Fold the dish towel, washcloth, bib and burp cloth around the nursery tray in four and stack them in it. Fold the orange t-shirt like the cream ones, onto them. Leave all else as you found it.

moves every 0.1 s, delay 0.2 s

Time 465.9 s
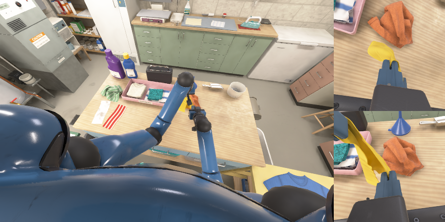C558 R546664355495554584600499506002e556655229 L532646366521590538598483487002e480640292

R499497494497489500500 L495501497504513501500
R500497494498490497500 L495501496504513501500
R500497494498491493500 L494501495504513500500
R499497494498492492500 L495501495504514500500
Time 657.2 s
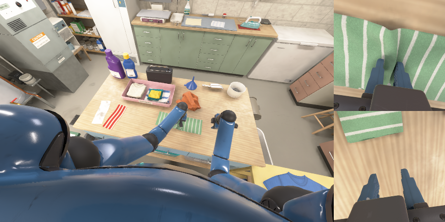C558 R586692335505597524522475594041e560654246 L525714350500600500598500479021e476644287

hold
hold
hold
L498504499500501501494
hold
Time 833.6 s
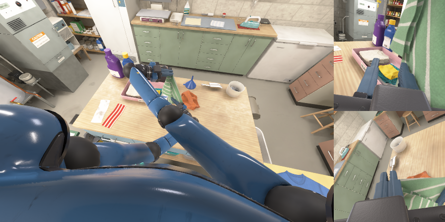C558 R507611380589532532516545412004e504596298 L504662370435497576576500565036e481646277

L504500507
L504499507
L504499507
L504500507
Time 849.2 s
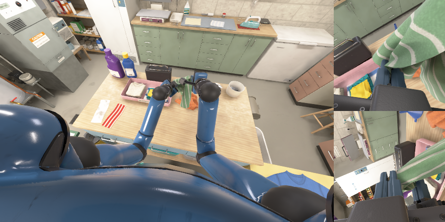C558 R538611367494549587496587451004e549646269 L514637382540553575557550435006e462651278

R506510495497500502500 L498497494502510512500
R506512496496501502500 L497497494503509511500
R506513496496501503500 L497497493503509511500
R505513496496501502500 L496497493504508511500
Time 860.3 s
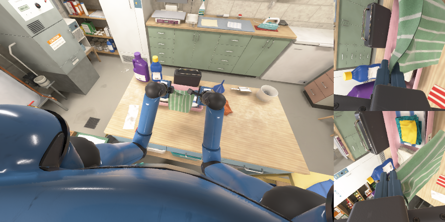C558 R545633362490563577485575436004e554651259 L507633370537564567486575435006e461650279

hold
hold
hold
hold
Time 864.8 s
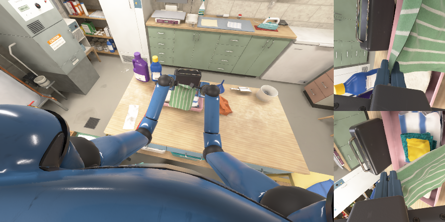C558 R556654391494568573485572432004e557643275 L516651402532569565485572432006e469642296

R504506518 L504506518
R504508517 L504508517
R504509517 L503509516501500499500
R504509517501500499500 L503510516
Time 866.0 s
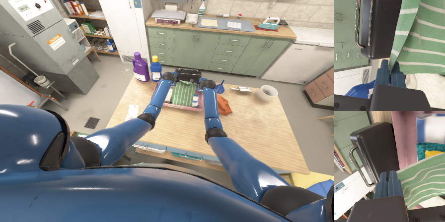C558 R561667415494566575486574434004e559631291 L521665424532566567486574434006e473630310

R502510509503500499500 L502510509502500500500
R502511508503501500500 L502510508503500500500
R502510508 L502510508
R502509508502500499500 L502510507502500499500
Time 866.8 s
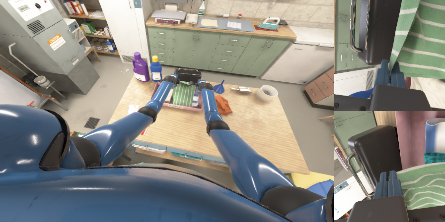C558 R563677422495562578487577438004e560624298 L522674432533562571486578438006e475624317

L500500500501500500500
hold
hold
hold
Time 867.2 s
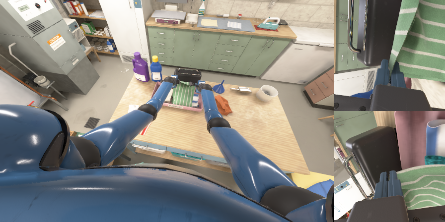C558 R563678423495561579487578439004e560623299 L523675433533561572486578439006e475623317

hold
hold
hold
hold
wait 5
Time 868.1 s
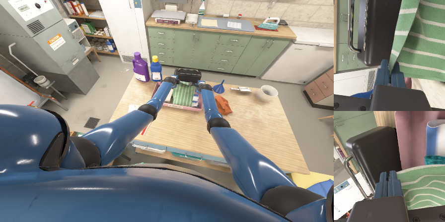C558 R563678423495561579487578439004e560623299 L523675433533561572486578440006e475623317

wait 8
R500498501 L500498501
R500496503501500500500 L500497502
R501495504 L501495504501500499500
R501494504501500500500 L501495505
R501494505 L501495505501500500500
R501495504501500499500 L501495504
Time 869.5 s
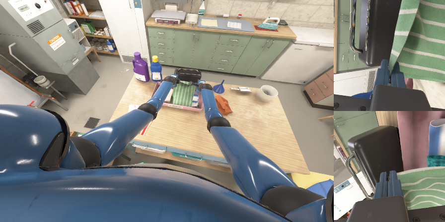C558 R564677425495560580487579440004e561622300 L523674434534560572487579440006e475621319

R501495504 L501494504501500500500
R501495503501500500500 L501496503501500500500
L500498502501500500500
R500500500 L500499500
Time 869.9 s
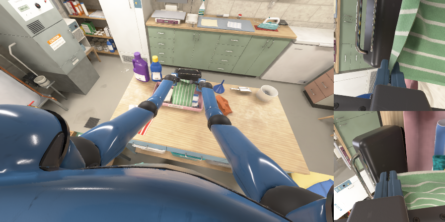C558 R564675427496559581487580441004e561620302 L523672436534559573487580441006e476619321

hold
hold
hold
hold
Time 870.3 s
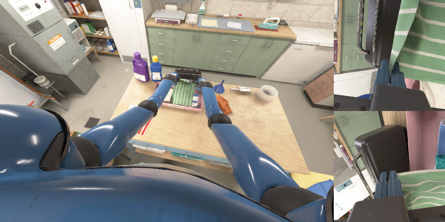C558 R564674427496559581487580441004e561619302 L523671437534559573487580442006e476619321

R500499499
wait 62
R500498501501500500500 L500498501501500500500
R500496503502500500500 L501496502502500499500
R501495503502500499500 L501495503502500499500
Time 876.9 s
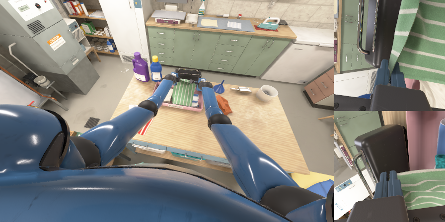C558 R564674427496558581487580442004e561620302 L523671437534559574487580442006e476619321

R501495503502500499500 L500495504502500500500
R501495503503500500500 L500495504502500500500
R501496503 L501495503502500499500
R500498501501500499500
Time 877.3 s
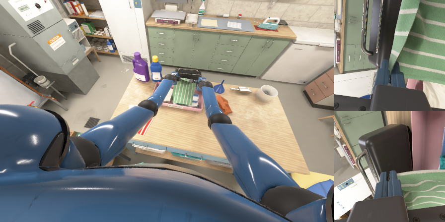C558 R564672429496555583488582445004e561619302 L524669438534556575488582445006e476618321

R500498500 L500499500501500500500
hold
hold
hold
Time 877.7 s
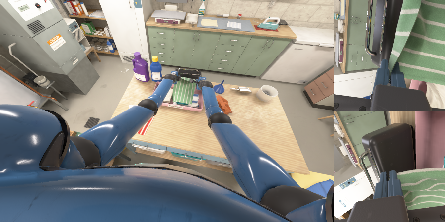C558 R564672429497554584488583446004e561619303 L524669439534555576488583446006e476618321

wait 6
R501499500
hold
hold
hold
hold
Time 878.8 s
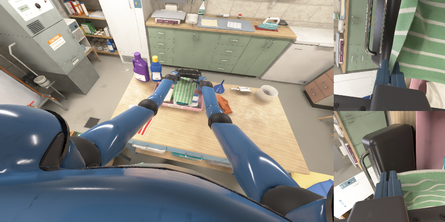C558 R565671429497554584488583446004e561619303 L524669439534555576488583446006e476618321

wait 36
R500503499e500504500 L500502499e500504500
R500510499e500511500 L500510499e500511500
R500518500e500517500 L500518500e500516501
R500523501e500519502 L500522501e501518502
R500523501e500519502 L500523501e500519501
R500520500e500521500 L500521500e500521500
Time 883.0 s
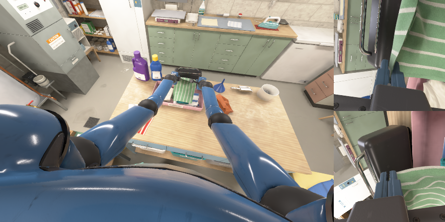C558 R565672429497554584488583446004e561619303 L524669439534555576488583446006e476618322

R500513499e500522498 L500513499e499522498
Re500512498 Le499512498
L500500499
R499499499
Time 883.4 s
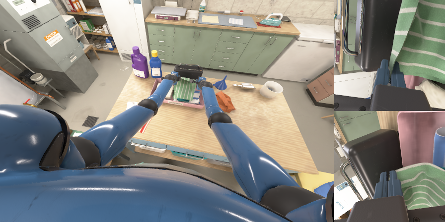C558 R565671429497555584488583445004e561619302 L524669439534555576488583446006e476618321

hold
hold
hold
hold
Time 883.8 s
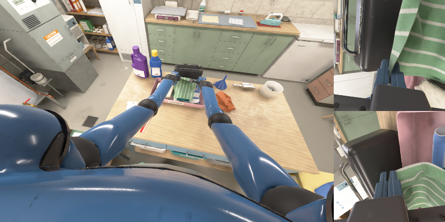C558 R565672429497554584488583446004e561619303 L524669439534555576488583446006e476617322

R499499496 L499499495499500500500
R499498493499500501500 L498498491
R498499490498500501500 L497498489498500501500
R498498490498500501500 L497498488
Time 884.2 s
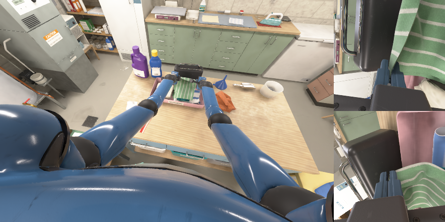C558 R564672428496555584488583445004e561621300 L524669438534555576488583445006e475621319

R497500489 L497499487498500500500
R497499488498500500500 L496500486497500501500
R496500487497500501500 L496500485497500501500
R496500487 L496500484498500500500
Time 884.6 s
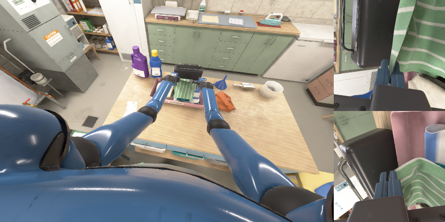C558 R563671423496558582487581442004e560627295 L522668431534559574487580442006e474627314

R497501486498500500500 L496502484498500500500
R497502485498500500500 L496504483498500501500
R496504486498500501500 L496505483498500501500
R496506486498500501500 L496506483498500500500
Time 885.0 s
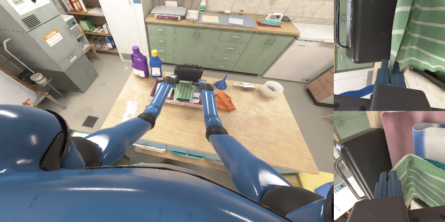C558 R562671417495560580487579440004e559633290 L521669425533561572487578439006e472633308

R496505486498500500500 L496507484498500500500
R496506486498500500500 L496508485498500500500
R497507487 L496508485
R497508488499500501500 L496509485499500501500
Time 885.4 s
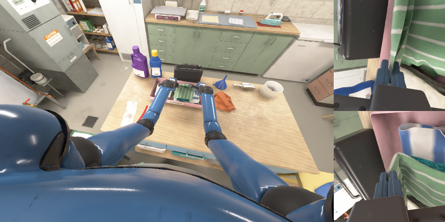C558 R560674411495562578486577438004e558637285 L519672418533563570486576437006e470638302

R497508488 L497510487
R497508490499500500500 L497510488499500500500
R497509490 L497510488
R497507492 L497510490
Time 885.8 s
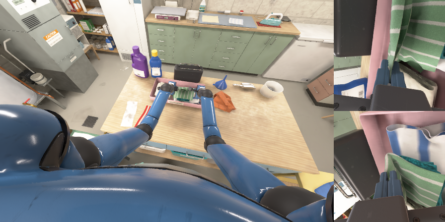C558 R559677406494564577485576436004e558640280 L517676412532565569486575436006e468642297

R498508493 L498510491
R498508494 L498508493
R498507494 L498508494
R499506495 L498507495
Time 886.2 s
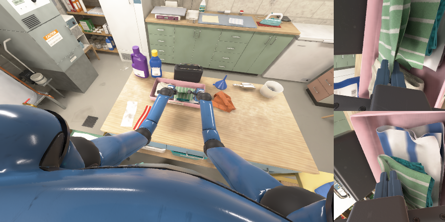C558 R558682402495564577485575436004e558642277 L516681407532565569486575436006e467644293

L499504497
hold
R500500500
hold
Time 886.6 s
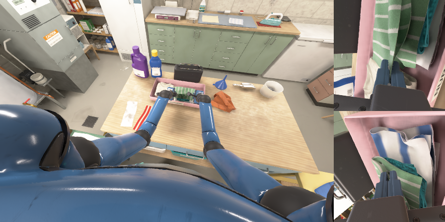C558 R557683401495564577485575436004e557643276 L516683406532565569486575436006e466645291

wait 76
R500499500500500500508
R500499499
hold
hold
hold
hold
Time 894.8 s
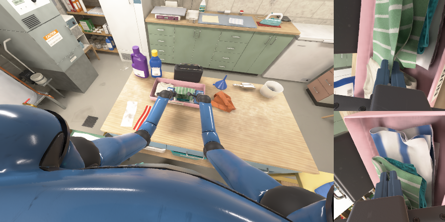C558 R557683400495564577485575436012e557643276 L516683406532565569486575436006e466645291

R500500500500500500510
R499500498
R499500497500500500506
R499499496
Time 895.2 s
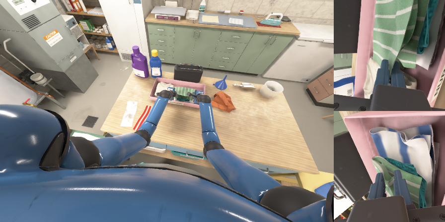C558 R557683400495564577485575436022e557643275 L516683406532565569486575436006e466645291

R499499496
R499499497
hold
hold
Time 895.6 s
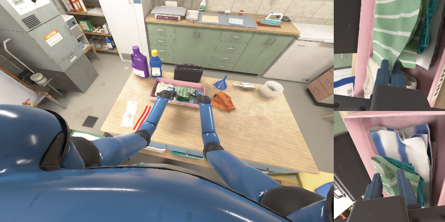C558 R557683399495564577485575436028e557644274 L516683406532565569486575436006e466645291

hold
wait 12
R500500497
R499499494
R499498492
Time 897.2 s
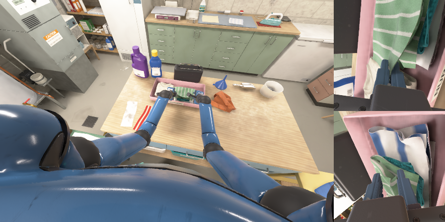C558 R557683398495564577485575436028e557644273 L516683406532565569486575435006e466645291

R499497491
R498497489
R498496489
R499496489
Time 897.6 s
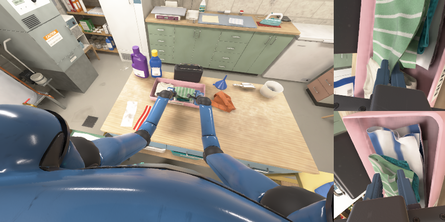C558 R556682394495564577485575436028e557646269 L516683406532565569486575436006e466645291

R500494490
R501493491
R501493492
R501493494
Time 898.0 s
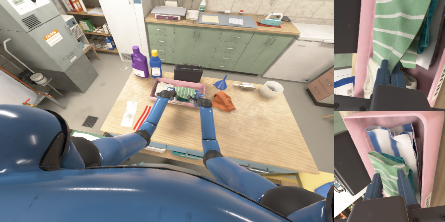C558 R556680390495564577485575436028e557648265 L516683406532565569486575436006e466645291

R502493494
R503493495
R503494497
R501496499
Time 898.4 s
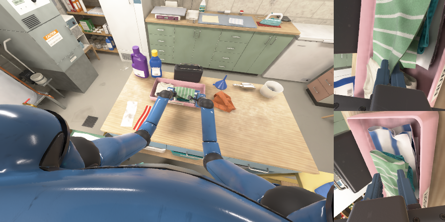C558 R557676387495564577485575436028e557649263 L516683406532565569486575436006e466645291

R500498499
hold
hold
hold
hold
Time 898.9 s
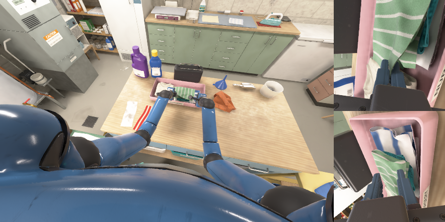C558 R558676387495564577485575436028e557649263 L516683406532565569486575436006e466645291

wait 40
R501498498 L500499499500500500508
R502495495 L500499498500500500516
R503494493 L500499498
R504494492 L499498497
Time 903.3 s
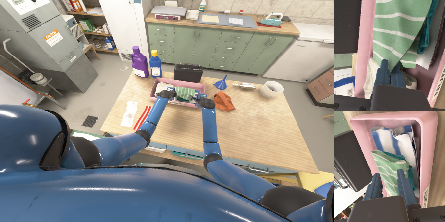C558 R558675386495564576485575436028e557649262 L516683405532565569486575435006e466645291

R504494491 L498498493
R504493490 L497497489
R504492490 L496496486
R505493489 L495495485
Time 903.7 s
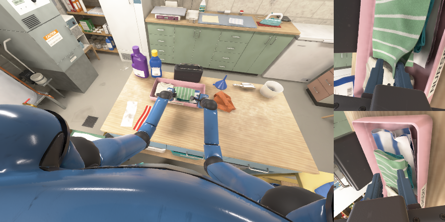C558 R560671381495564577485575436028e557650259 L514682402532565569486575436022e465646288

R505493489 L495492484
R505493488 L495490483500500500504
R505494488 L493489482
R505494487 L492488482500500500507
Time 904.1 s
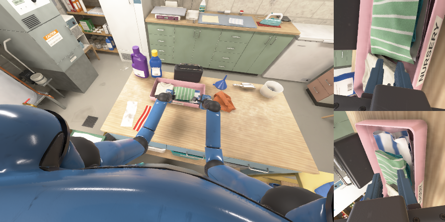C558 R562669377495564577485575436028e558652255 L513679395532565569486575436022e462649282

R506494487 L491487482
R506495487 L490487482
R505495487 L489488481
R505496487 L489490481
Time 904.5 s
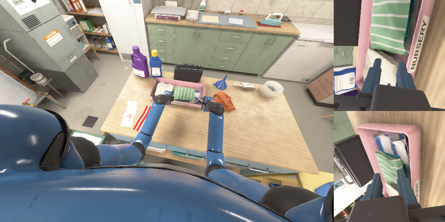C558 R565666371495564577485575436028e558653251 L508673387532565569486575436029e459652275

R505496487 L490491482
R504496487 L490491482
R504497488 L489492482
R504497489 L489493483
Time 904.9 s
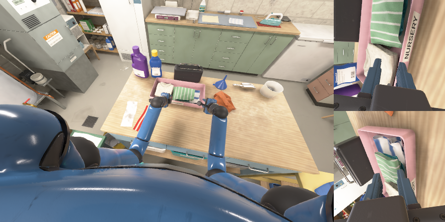C558 R567665365495564577485575436028e558654246 L504669379532565569486575436029e456654267

R504497489 L490494485
R504498490 L490496486
R503499492 L491496488
R502499493 L493497490
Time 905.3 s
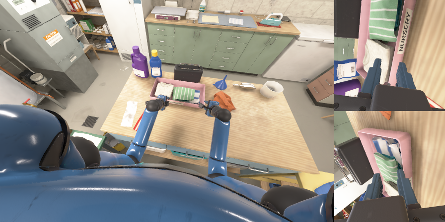C558 R569663360495564577485575436028e558654242 L498666371532565569486575436029e453655261

R502499496 L497498494
hold
hold
hold
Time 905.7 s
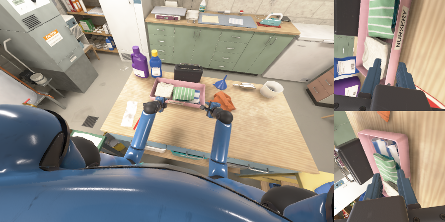C558 R569663359495564577485575436028e558654241 L497666369532565569486575436029e452655258

hold
B500499500
B500496500
B500489500
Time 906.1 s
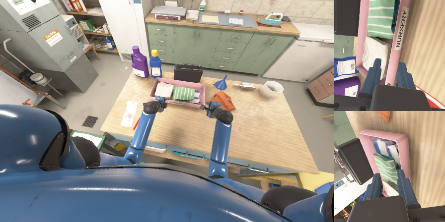C558 R569663359495564577485575436028e558654241 L497666369532565569486575436029e452655258

B501480500
B501472499
B501466499
B501460499
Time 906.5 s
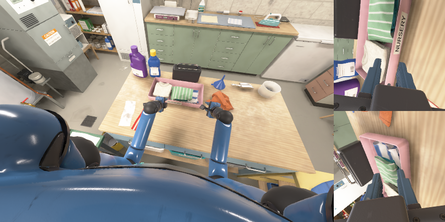C558 R570663359495564576486575436028e559654241 L498666369533565569486575435029e454655258

B501454500
B501449500
B502446499
B502444499
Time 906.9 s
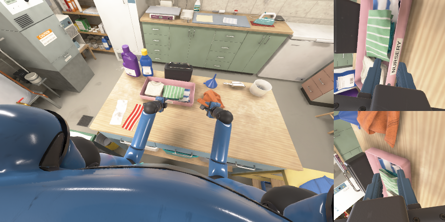C558 R570663359495564577486575436028e558654241 L498666369533565569486575436029e453655258

B501442499
B501441499
B502442499
B502444499
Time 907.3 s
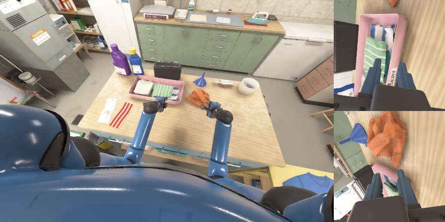C558 R569663359495564576485575436028e557654241 L497666369532565569486575435029e452655258

B501447499
B501452500
B501457500
B501462499
